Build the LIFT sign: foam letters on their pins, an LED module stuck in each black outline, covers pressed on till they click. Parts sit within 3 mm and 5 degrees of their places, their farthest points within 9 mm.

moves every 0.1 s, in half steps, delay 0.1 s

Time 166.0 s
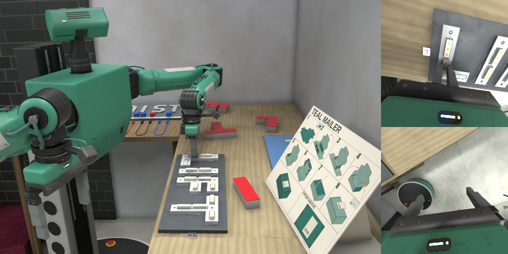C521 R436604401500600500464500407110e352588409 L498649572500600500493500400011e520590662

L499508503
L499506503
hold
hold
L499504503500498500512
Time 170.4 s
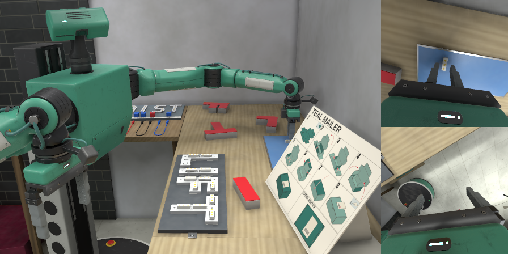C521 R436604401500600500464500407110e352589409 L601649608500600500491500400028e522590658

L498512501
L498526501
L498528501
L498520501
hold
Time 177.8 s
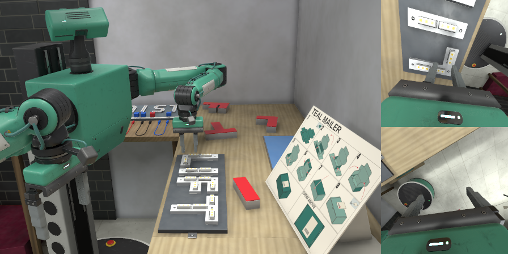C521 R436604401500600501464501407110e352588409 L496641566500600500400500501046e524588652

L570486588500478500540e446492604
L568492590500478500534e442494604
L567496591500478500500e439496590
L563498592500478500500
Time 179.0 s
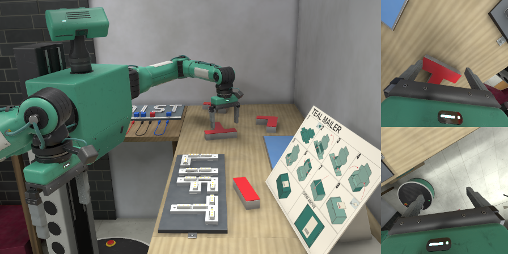C521 R436604401500600500464500407110e352588409 L533638627500600500412500453110e485587704

L526498609500478500500
L523498611501478497500
L518498610501478497500
L512496610500478500500
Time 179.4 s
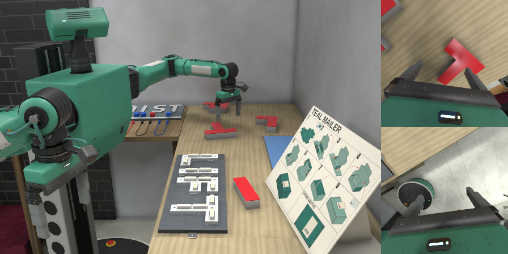C521 R436604401500600500464500407110e352588409 L539638650500600500421500438110e471586711

L508496612500478500500
L504498613502478499500e451504518
Re502500499 L498498613502476499500e452508515
L494498613500476500500
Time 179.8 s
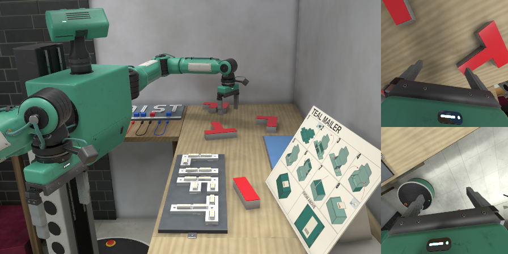C521 R436604401500600500464500407110e352588409 L541638674500600500433500426110e459586716

L489496612500478500500
L485498612502478499500
L482498610502478499500e461502510
L478498610500478500500e465504508
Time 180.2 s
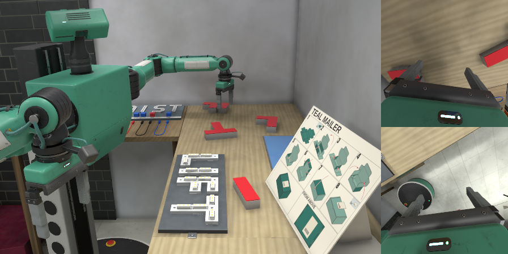C521 R436604401500600500464500407110e352588409 L539637699500600500446500416110e449586718

L475500609500478500500e467502508
L470502606502476499500e468500505
L467506603502478499500e470502504
L468510594500480500500e476500504
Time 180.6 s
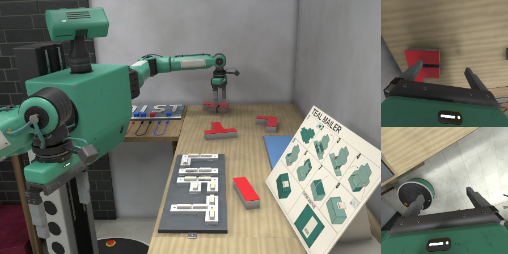C521 R436604401500600500464500407110e352588409 L533638722500600500461500408110e441587720

L471516578500484500500e482500502
L479520559502488499500e488500502
L486518537502492499500
L492514518
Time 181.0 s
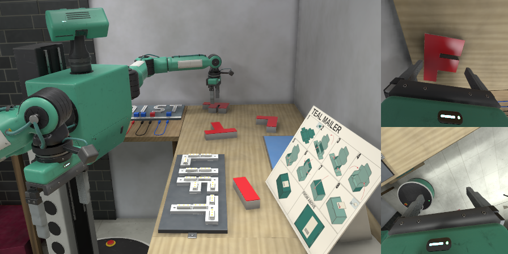C521 R436604401500600500464500407110e352588409 L528642737500600500471500404110e437587720

L496508506
L496502501
hold
hold
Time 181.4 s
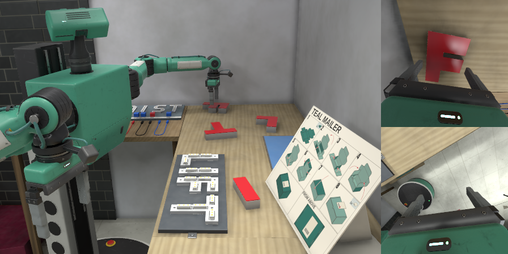C521 R436604401500600500464500407110e352588409 L527644739500600500472500404110e436587720

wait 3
L499498498
hold
L499498498
hold
hold
L496514501
L495528504
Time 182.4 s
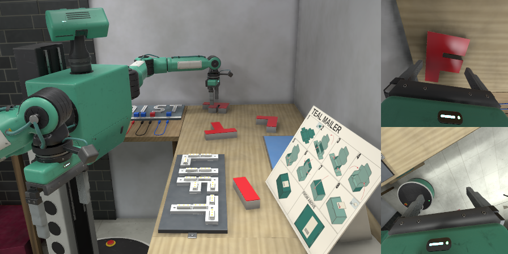C521 R436604401500600500464500407110e352588409 L527644738500600500472500404110e437587720

L497536503
L498538501
L498530501
L498518501
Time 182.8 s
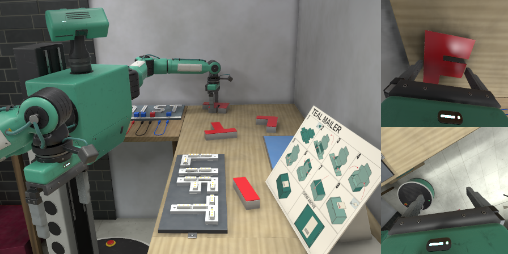C521 R436604401500600500464500407110e352588409 L527651739500600500472500404110e437587720

hold
hold
L498498501500500500460
L498498501500500500460
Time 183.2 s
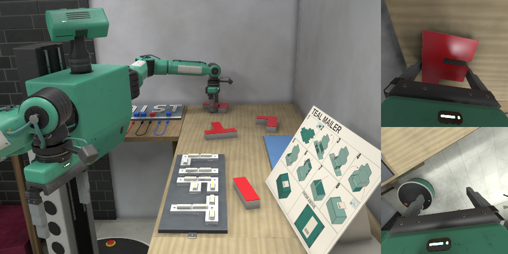C521 R436604401500600500464500407110e352588409 L527654739500600500472500404110e437587720

L498496501500500500460
L498496501500500500490
L497498499500500500490
L497498499500500500490
hold
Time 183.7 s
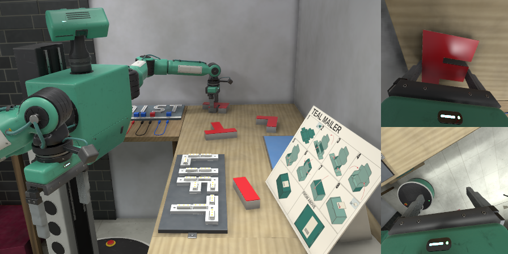C521 R436604401500600500464500407110e352588409 L527654739500600500472500404102e437587720

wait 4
L498480501
L499462498
L498442494e496502501
L498432482e494504500
